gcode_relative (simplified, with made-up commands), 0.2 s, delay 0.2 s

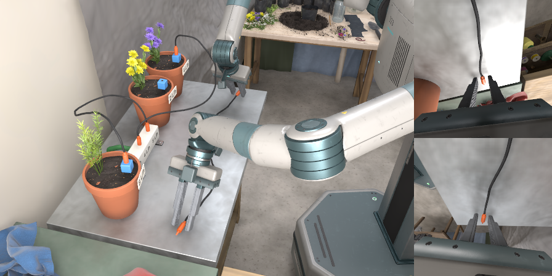R 520 -299 16, -24 -43 -87, 87 -49 0, 30. L 724 312 17, 27 48 -84, -87 49 0, 30. Base. Camera 675 1020 879, -2 -77 -63, -100 4 -1

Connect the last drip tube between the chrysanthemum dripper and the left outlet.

T1 G91 G1 X0.0 Y0.0 Z0.0 A-0.2 B0.0 C0.0 S6.2
T2 G91 G1 X0.2 Y0.2 Z-0.4 A0.0 B-0.1 C0.3 S6.5
